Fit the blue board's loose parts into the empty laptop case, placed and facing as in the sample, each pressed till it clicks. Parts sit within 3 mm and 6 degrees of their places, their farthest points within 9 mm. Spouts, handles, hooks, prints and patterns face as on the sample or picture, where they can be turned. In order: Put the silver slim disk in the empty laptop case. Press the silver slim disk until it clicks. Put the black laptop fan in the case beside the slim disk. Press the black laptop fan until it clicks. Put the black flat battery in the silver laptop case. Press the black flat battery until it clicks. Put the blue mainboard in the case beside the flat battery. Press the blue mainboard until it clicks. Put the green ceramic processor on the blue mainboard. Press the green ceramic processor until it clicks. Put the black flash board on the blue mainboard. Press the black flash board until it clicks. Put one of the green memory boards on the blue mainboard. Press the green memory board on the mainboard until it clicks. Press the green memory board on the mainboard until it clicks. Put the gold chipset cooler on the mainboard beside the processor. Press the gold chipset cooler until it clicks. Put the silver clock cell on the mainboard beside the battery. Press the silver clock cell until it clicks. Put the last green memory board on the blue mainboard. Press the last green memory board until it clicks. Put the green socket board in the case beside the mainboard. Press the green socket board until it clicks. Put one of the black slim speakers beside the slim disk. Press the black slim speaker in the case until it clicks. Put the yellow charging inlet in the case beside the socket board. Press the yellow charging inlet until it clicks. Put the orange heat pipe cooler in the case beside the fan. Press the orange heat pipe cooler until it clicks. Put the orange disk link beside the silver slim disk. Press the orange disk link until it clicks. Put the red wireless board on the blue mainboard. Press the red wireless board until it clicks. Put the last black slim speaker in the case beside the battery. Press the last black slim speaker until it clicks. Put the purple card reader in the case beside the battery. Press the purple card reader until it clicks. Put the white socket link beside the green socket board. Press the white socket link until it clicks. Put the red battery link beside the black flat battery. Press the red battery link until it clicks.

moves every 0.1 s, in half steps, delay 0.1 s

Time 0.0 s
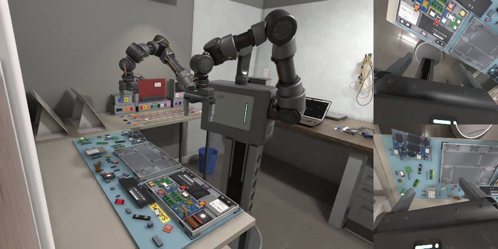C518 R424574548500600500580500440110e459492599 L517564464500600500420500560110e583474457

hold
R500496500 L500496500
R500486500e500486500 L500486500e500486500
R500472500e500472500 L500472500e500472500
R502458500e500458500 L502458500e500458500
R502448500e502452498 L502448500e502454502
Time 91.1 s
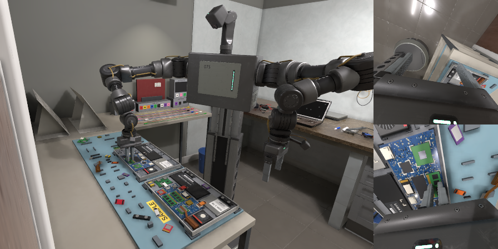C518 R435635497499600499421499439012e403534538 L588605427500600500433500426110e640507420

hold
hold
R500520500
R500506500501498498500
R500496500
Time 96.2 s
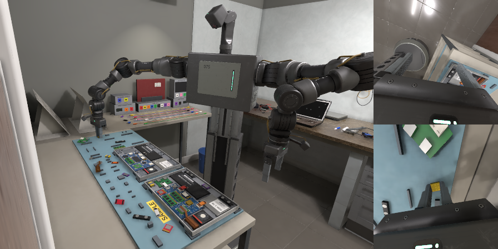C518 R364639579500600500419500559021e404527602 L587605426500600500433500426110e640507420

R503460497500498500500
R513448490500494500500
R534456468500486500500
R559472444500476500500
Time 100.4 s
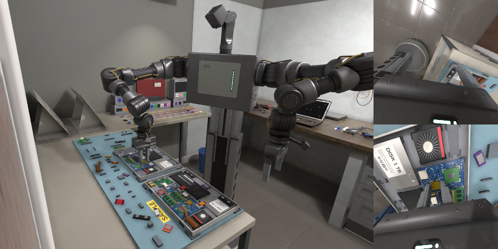C518 R454633493500600500420500440024e409537524 L587605426500600500433500426110e640507420

hold
hold
hold
hold
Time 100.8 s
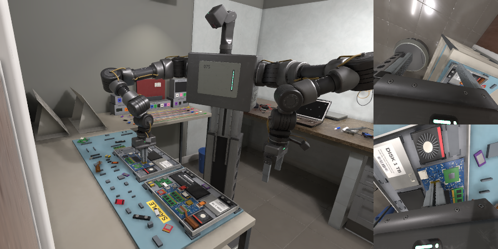C518 R454633493500600500420500440003e409537524 L587605426500600500433500426110e640507420

R499502502
R499506502
R499512502
R500518500
R500526500
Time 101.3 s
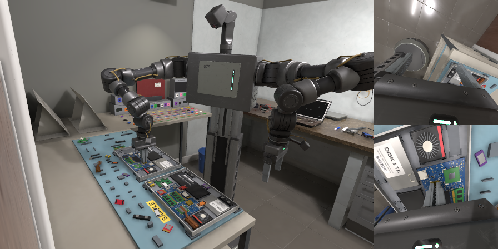C518 R454634494500600500420500440003e409538525 L587605426500600500433500426110e640507420

R500532500
R500534500
hold
hold
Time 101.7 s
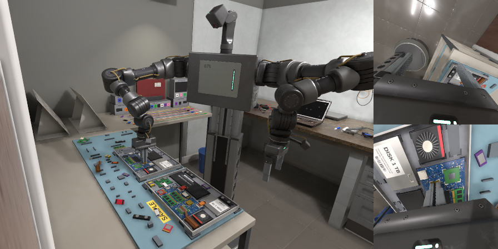C518 R454634494499600499420499439003e410538525 L588605427499600500433499426110e640507419

R500520500
R500508500
R500498500
R498490499498502499527
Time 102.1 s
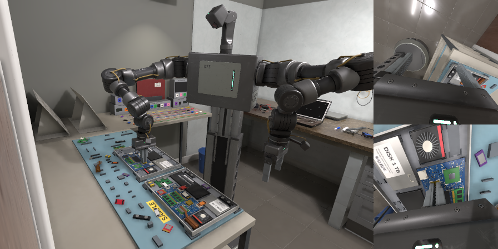C518 R454634494500600500420500439003e410538525 L588605426500600500433500426110e640507420

R491476501498506499500
R477468504501514498500
R445476508504534495500
R409490511507554494500
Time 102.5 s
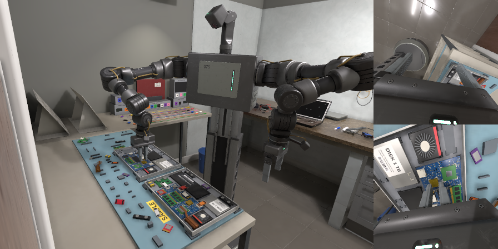C518 R452630494501600499418500443023e408536527 L587605426500600500433500426110e640507420

R380498514509572493500e467478577
R364500517511580494500
R360500515513584494500
R358498516515586495500
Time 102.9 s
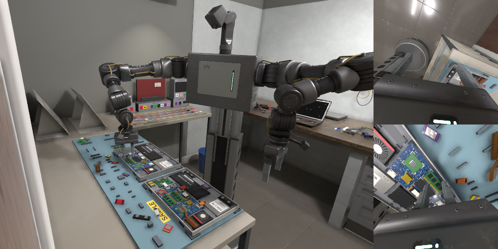C518 R431629496506600504401507485030e402532541 L587605426500600500433500426110e640507420

R360500515517586496500
R360500517518584499500
R365500515519580501500
R374502514519574501500e516500438
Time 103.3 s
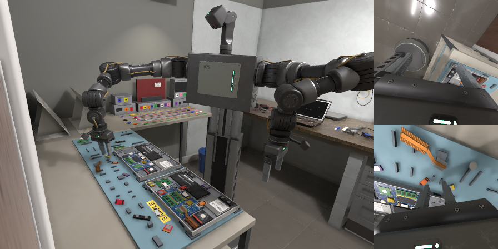C518 R402629500514599510410508544030e401531545 L587605426500600500433500426110e641507420

R401510510516558502500
R431516505512540503500
R466520504507520503500
R487518501503508503500
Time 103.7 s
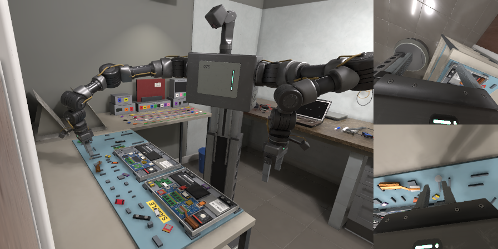C518 R382630502519597513437502577030e405534533 L587605426500600500433500426110e640507420

R497512501
hold
hold
R501500498
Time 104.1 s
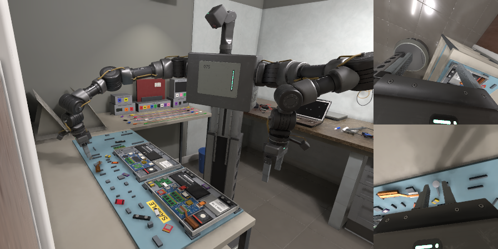C518 R380633502518597514440500580030e406536531 L587605426500600500433500426110e640507420

hold
R501502498
R500504500502498501500
R502512501504498501500
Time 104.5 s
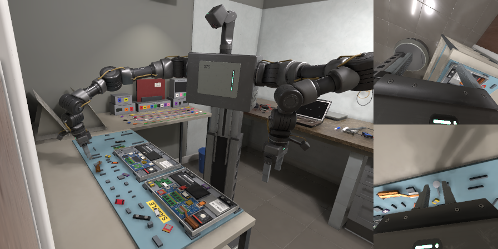C518 R380633502518597514439500580030e406536531 L587605426500600500433500426110e640507420

R504522501
R505526504501500503500
R503522503501500503500
R501514503
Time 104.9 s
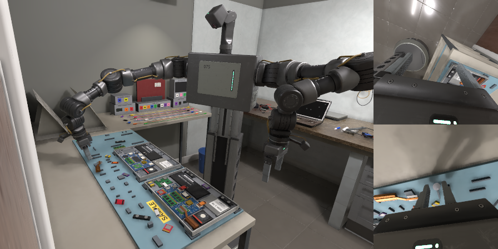C518 R381637502517597516439498579030e408539529 L587605426500600500433500426110e640507420

hold
hold
hold
R500498500500500500481
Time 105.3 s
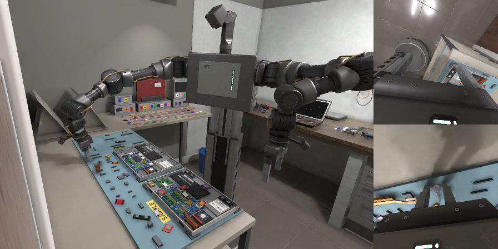C518 R381638503516597516439497579030e408540529 L587605426500600500433500426110e640507420

hold
hold
hold
hold
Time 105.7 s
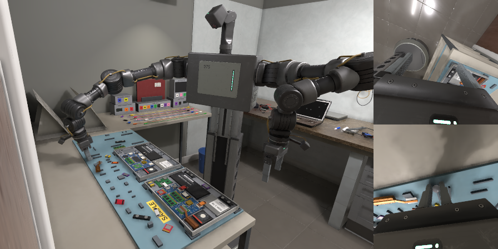C518 R381638502516597516439497579019e408540529 L587605426500600500433500426110e640507420

R502500501
hold
R502500501500500500490
hold
hold
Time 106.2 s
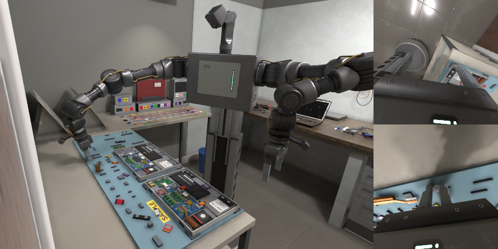C518 R381638502516597516439497579018e408540529 L587605426500600500433500426110e640507420

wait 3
R500494500
R500484500
R502466501500498500500
R507452503498496499500
R523454507491492501500
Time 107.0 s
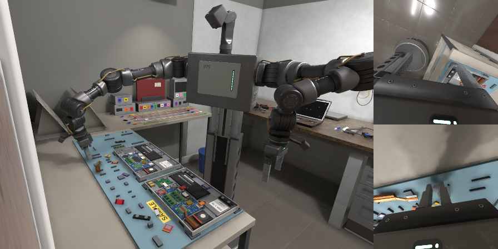C518 R381635503516597516438497579018e407537530 L587605426500600500433500426110e640507420

R544468513487484501500
R567484520480476503500
R582492522474470505500
R594498525471466508500
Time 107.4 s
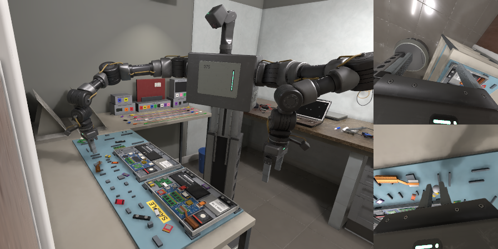C518 R389628505513599510431502572018e400530547 L587605426500600500433500426110e640507420

R600500525470464510500
R604500525472464510500
R604500525472462510500
R604500526473462513500e503504564
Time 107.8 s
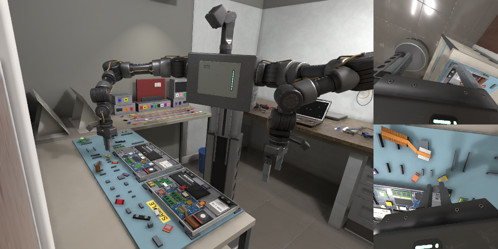C518 R408628510506600493415509552018e398530568 L587605426500600500433500426110e640507420

R601500528474462516500e504506549
R599498527476464516500e503512540
R594500525476466516500e504516532
R571508518481474514500
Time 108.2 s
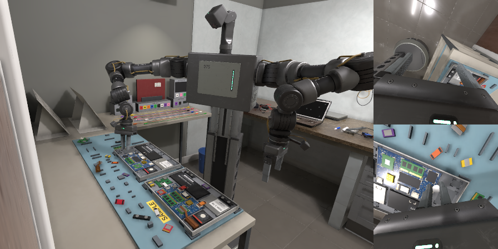C518 R428628515499597476404506527018e399531578 L587605426500600500433500426110e640507420

R549518513487482510500
R525522508
R509520504
R502512501
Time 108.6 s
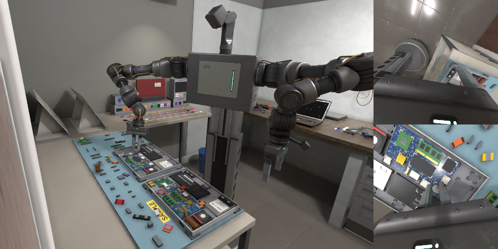C518 R439631518496594466401500513018e399535580 L587605426500600500433500426110e640507420

hold
R500500500499500502500
hold
hold
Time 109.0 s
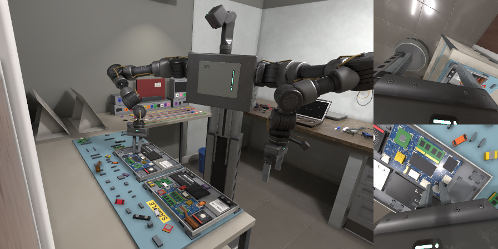C518 R439632518496594466401500513018e400536580 L587605426500600500433500426110e640507420

hold
R499502497
R499504497
R499506497
R500508500
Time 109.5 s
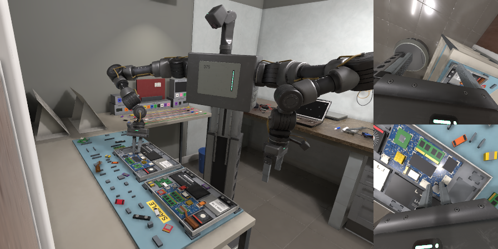C518 R439633518495594466401500513018e400537580 L587605426500600500433500426110e640507420

R500508500
R500506500500500500510
R500504500498500499504
R500500500
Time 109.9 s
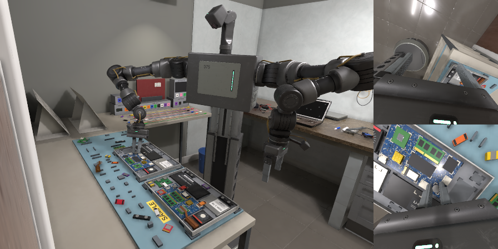C518 R439634517495594466401500514021e400537580 L587605426500600500433500426110e640507420

R499494502500500500500
R500490500
hold
hold
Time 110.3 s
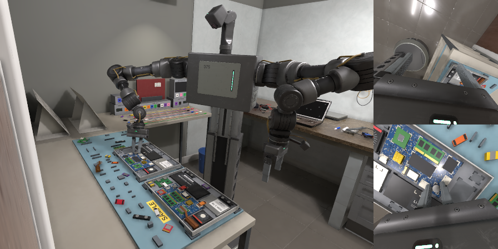C518 R438633517495594466401500513022e400537580 L587605426500600500433500426110e640507420

hold
hold
hold
R502500501504500500478
R501500503509500499500
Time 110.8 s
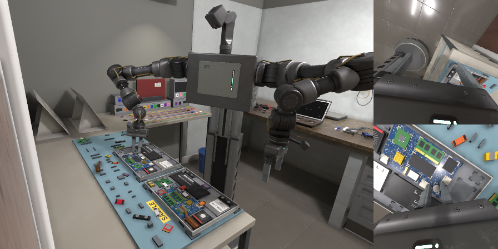C518 R439633518495594466401500513022e400537580 L587605426500600500433500426110e640507420

R501502503520498497500
R502504505532498496500
R500502506539500494500
R498500506541502495500
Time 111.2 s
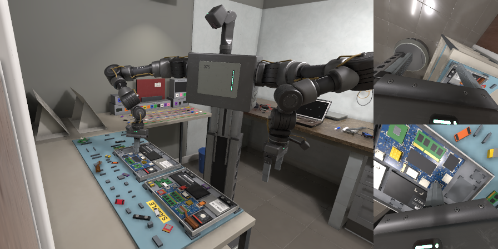C518 R439633518498598481401501512000e399536571 L587605426500600500433500426110e640507420

R500498506531500497500
R500498504520500499500
hold
hold
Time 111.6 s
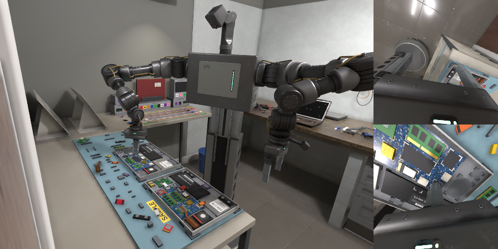C518 R439633519500600499401500513000e399535557 L587605426500600500433500426110e640507420

R499504502
R500510500
R500516500
R500520500
